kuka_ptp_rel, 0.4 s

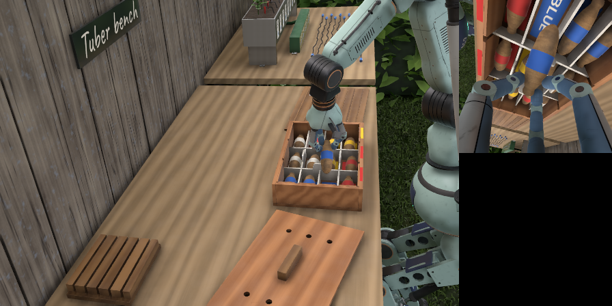R joints -48 3 115 -23 66 54, 275 213 129, 5 -27 -96, 100 10 3, 21, tips 0 -25 149, 14 10 147, -10 8 148. Torso joints 156. Base. Camera -30 1434 846, 38 -77 -50, -91 -40 -9

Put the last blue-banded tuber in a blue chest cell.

PTP_REL {A1 -3.43, A2 6.18, A3 0.70, A4 -1.47, A5 -4.48, A6 6.00}
GRIP(6.6)
